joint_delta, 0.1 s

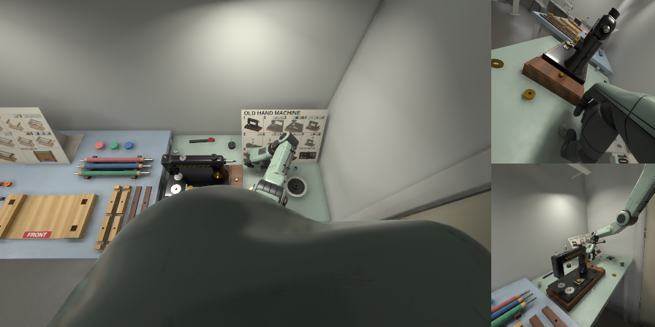R joints 44 27 47 35 -87 -112, 509 -254 36, 0 0 -100, 46 89 0, 18, tips 22 30 129, 23 82 131, 8 53 90, -13 48 80. Torso joints 821. Base. Camera 89 -24 982, 43 -17 -88, -36 -93 0

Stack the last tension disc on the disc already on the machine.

R504524423506540467501t500499500m500500500r500501499 B500500500
